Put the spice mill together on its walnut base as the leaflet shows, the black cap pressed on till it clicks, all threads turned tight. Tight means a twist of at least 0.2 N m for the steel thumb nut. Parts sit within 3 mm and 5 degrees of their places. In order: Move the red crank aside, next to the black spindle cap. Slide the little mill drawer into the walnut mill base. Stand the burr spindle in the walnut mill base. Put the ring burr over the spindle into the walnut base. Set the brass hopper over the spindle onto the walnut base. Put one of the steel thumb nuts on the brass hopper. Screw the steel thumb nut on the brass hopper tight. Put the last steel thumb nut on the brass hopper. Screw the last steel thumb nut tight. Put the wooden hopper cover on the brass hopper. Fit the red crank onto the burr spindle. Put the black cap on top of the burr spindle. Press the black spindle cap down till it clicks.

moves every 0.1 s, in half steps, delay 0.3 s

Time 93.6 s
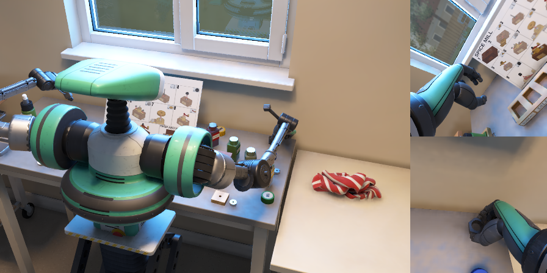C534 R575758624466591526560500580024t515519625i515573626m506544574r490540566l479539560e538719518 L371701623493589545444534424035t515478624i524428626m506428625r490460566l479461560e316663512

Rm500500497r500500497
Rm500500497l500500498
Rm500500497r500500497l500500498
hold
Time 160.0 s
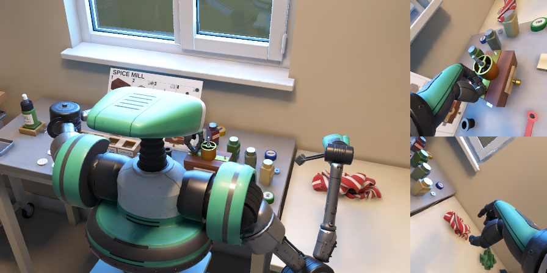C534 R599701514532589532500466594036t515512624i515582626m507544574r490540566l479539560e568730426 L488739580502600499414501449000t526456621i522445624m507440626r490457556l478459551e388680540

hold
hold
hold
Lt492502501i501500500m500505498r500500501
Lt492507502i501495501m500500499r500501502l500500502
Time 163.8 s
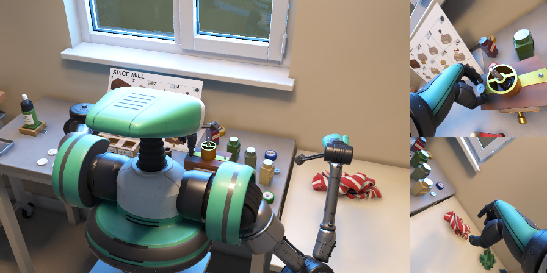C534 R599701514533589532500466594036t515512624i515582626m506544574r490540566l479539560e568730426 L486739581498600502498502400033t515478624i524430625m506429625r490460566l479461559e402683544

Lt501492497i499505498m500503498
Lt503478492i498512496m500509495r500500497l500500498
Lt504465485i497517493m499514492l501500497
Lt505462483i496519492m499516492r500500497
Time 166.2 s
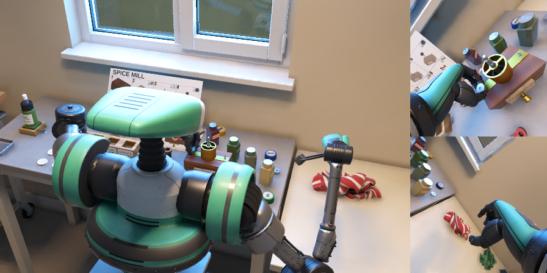C534 R599701514533589532500466594036t515512624i515582626m507544574r490540566l479539560e568731426 L486739581498600502452501412014t519469624i526438626m505442624r490457556l478458551e391682542

L502498496498518499500t495472489i494518493m500510496
L502498496500514500500
L502498496500514500500t494473489m500508496
L502498496500514500500t494474489
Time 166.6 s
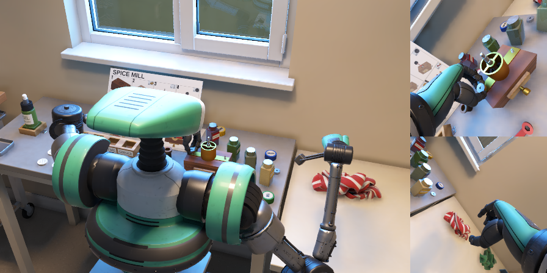C534 R599701514533589532500466594036t515512624i515582626m507544574r490540566l479539560e568731426 L486739582498600502437500422013t519469624i527438626m506442624r490457556l478458551e389682541

L502500496500514500500t493475490
L502500496499514502500
L502498496497514501500t492474489
L502498496499514502500
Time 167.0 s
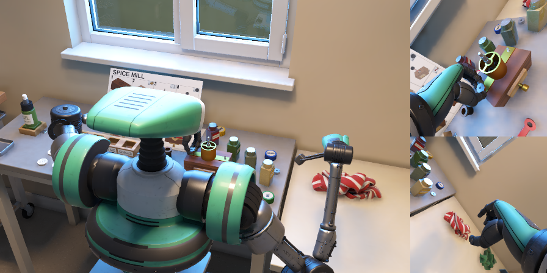C534 R599701514533589532500466594036t515512624i515582626m507544574r490540566l479539560e568731426 L486739581499600502430500428014t519469624i524437626m505442625r490457556l478458551e388682540

L502498496500514500500
L501498498500500500500t491473488i497520492
hold
hold
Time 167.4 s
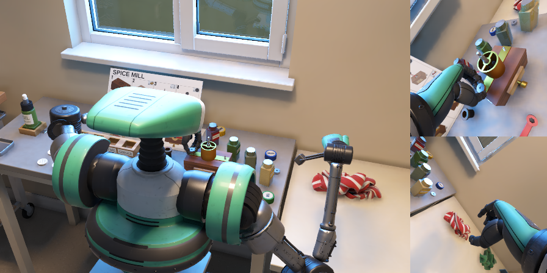C534 R599701514533589532500466594036t515512624i515582626m507544574r490540566l479539560e568731426 L486739582498600502424500435014t519469624i524437626m505442624r490457556l478458551e388682540

hold
hold
Lt494474490i496519493
Lt495487496i498509497m501504498
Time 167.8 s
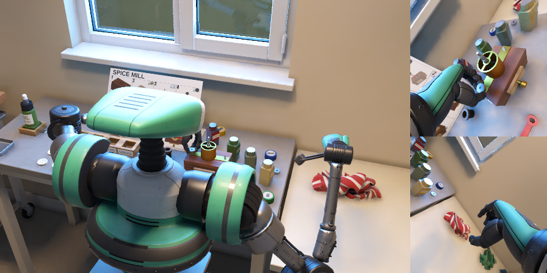C534 R599701514533589532500466594036t515512624i515582626m507544574r490540566l479539560e568731426 L486739582498600502425500434014t517469624i525437626m505442624r490457556l478458551e388682540

Lt501500500i501500500m500499500
Lt500501500i500499500
Lt500501500i500499500m500498500
Lt499502500i499498500m500498500
L501500498t499503500i500497500m500497500
Lt498508499i499493499m500489500r500501504l500500502
Lt498506500i499495499m501488500l500501503
Lt498503500m502491500r500503504l501502506
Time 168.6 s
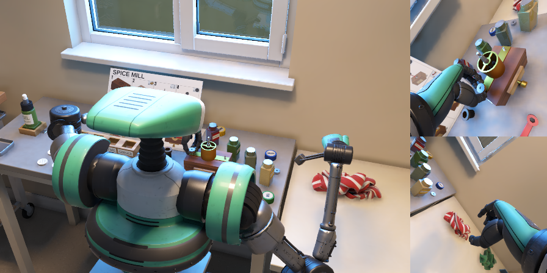C534 R599701514533589532500466594036t515512624i515582626m507544574r490540566l479539560e568731426 L486739582498600502424500435020t518472624i525434626m505439625r490457556l478458551e388682540

Lm501498500r500501505l500501504
Lt499499500i500501500r500501505l500500503
Lm500502500r500499503l500500502
Lr500500502
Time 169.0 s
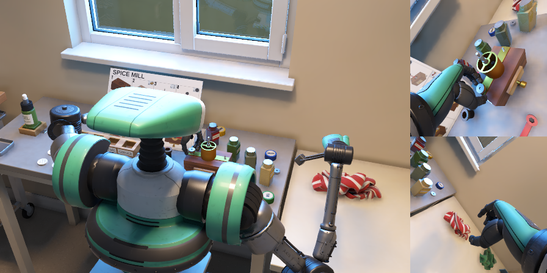C534 R599701514533589532500466594036t515512624i515582626m507544574r490540566l479539560e568731426 L486739581498600502424500435034t517478624i524429625m505429625r490458560l478459553e388682540

hold
Lr500500501l501500501
Lr500500501
Ll500501501
L500496500l500501501
L500484500
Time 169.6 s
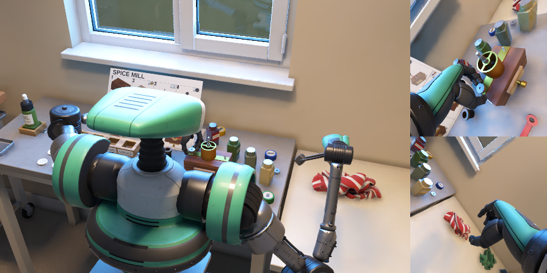C534 R599701514533589532500466594036t515512624i515582626m507544574r490540566l479539560e568731426 L486739581498600502424500435033t516477624i524430625m506429625r490460566l479460559e388682540

L500472500
L498462499
L498464499
L500476500
hold
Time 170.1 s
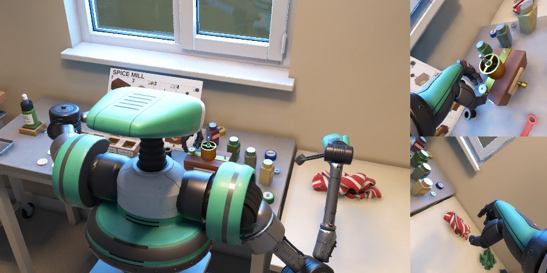C534 R599701514532589532500466594036t515512624i515582626m507544574r490540566l479539560e568731426 L486736582498600502424500435033t516477624i524430625m506429625r490460566l479461560e387681540

hold
hold
hold
hold
Rt500497501i501504501m499500506
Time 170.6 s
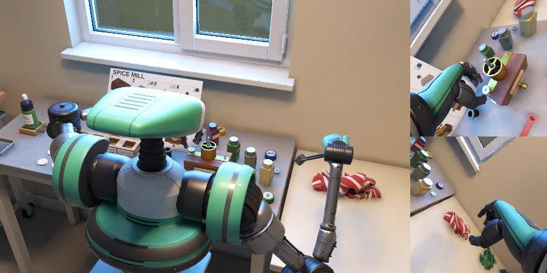C534 R599701514533589532500466594036t515512624i515582626m506544574r490540566l479539560e568731426 L486731582498600502424500435033t516477624i524430625m506429625r490460566l479461560e387680540

Rt500489501i503512501m499502523
Rt500481500i505516500m498525543
Rt500480498i506516498m500557543
Rt500486498i506513498m501559526
Rm502535506
Rm501514499
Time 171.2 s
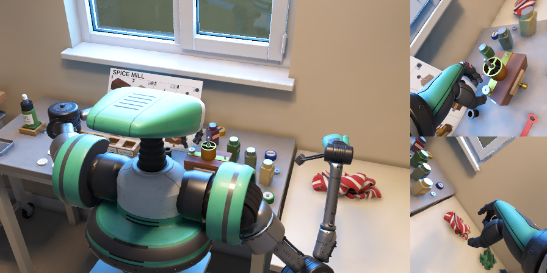C534 R599701514533589532500466594054t515502625i518593627m505547599r490540566l479539560e568731426 L486732582498600502424500435033t516477624i524430625m506429625r490460566l479461560e387680540

Ri500501500
hold
Rt500506501i500495501m500497500 L498498499
R495494511501496498500t500512501i500488501m500491500 L487482498505498498500
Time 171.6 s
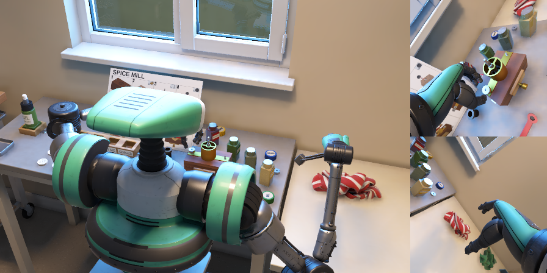C534 R599701514533589532500466594096t515488623i524606624m506603625r490540566l479539560e568731426 L486732581498600502424500435033t516477624i524430625m506429625r490460566l479461560e387680540

R486490527499490497500t500516501i500487501m500487500 L470460498513498493500
R473502553498480495500t500513500i500488500m500487500 L437440497524494488500
R460524578498470495500t500513500i500488500m500487500 L404434494533492483500
R453546595496464498500t500513500i500489500m500488500 L382436493536490483500
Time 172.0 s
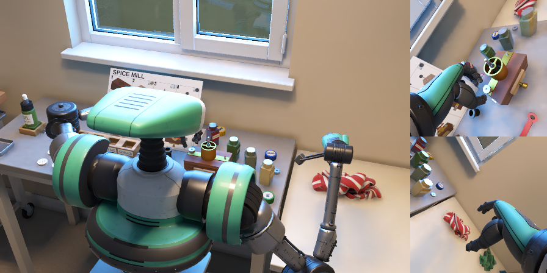C534 R598701515532589533498466594087t515496624i524597625m506600625r490540566l479539560e569730427 L485729581499600504425502434033t516477624i524430625m506429625r490460566l479461560e386680540

R450558602493462501500t500513500i500488500m500488500 L375442494535490484500
R451568603489460503500t500505500i500494500m500489500 L375448494532490490500
R451574603485460508500t500503500i500495500m500495500e511488571 L374450496529488492500
R455578601479462510500t500502500i500497500m500497500e503488589 L373454498522488496500
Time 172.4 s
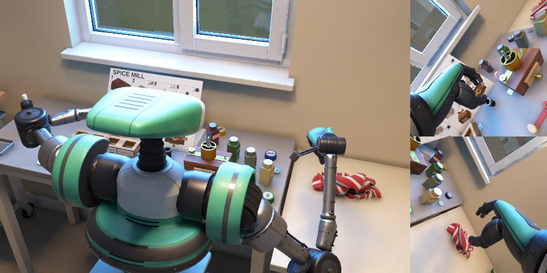C534 R590707531527589536479469593055t515513624i524582625m506583625r490540566l479539560e572727431 L465716581509596527430525433033t516477624i524430625m506429625r490460566l479461560e367678527

R455580601475462510500t500503500i500497500e496486604 L370458499518486500500
R454584598472464510500t500499500 L369462500512486504500
R454590593469466511500t500503500i500498500m500499500 L369466500506486505500e475498391
R460592583468470510500t500501500i500499500 L373470502500486509500e485500407
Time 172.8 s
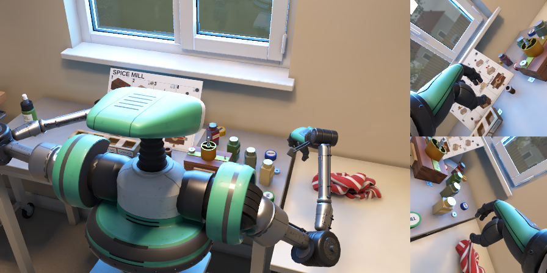C534 R582720549515594531459478588043t515518624i524576626m506576625r490540566l479539560e575724445 L443707581510589544436540434033t516477624i524430625m506429625r490460566l479461560e348676502

R465592572470472507500t500501500 L380478501495486511500e493500427
R476582551478480504500i500501500 L402492502493488510500e497498449
R484568532487488503500 L427506503493492510500e499498468
R491544513495496502500 L457512500495494506500e499500484
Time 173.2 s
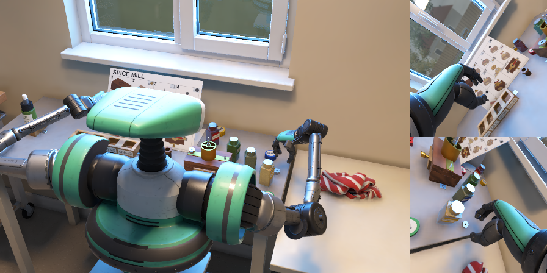C534 R573739566503599512441492580039t515520624i524574625m506574625r490540566l479539560e571720467 L417700581502587550441542431033t516477624i524430625m506429625r490460566l479461560e342675480

R495524504 L482510500
hold
hold
hold
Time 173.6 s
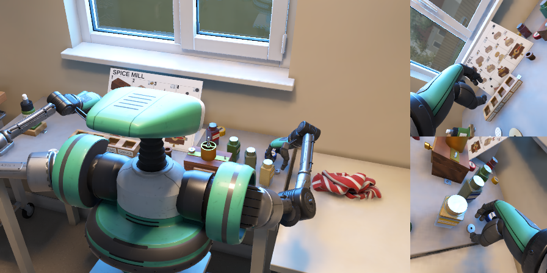C534 R570753573500600500433500575040t515520624i524574626m506574625r490540566l479539560e566716479 L400700581494589546443535425033t516477624i524430625m506429625r490460566l479461560e342675472

L500500500
hold
R500500500
R501504498
R501508498
R502508496
R502508496
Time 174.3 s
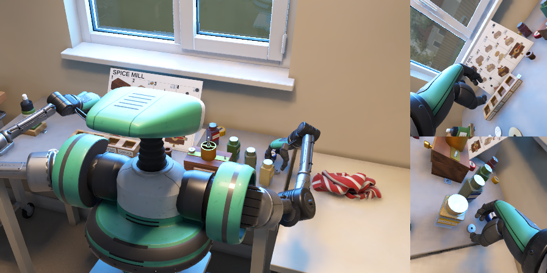C534 R570754573500600500433500575040t515519624i524574626m506574625r490540566l479539560e566716479 L400701581494589546444535425033t516477624i524430625m506429625r490460566l479461560e342675472

R502508496
R502508496500498500500
R502508496
R501508498
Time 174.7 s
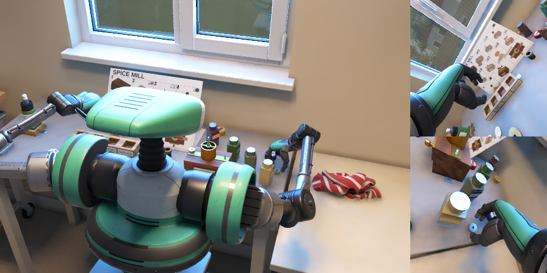C534 R570756572500600500433500575040t515519624i524574626m506574625r490540566l479539560e565717478 L400701581494589545444535425033t516477624i524430625m506429625r490460566l479461560e342675472

R501510498
R500510500
R500512500
R500512500
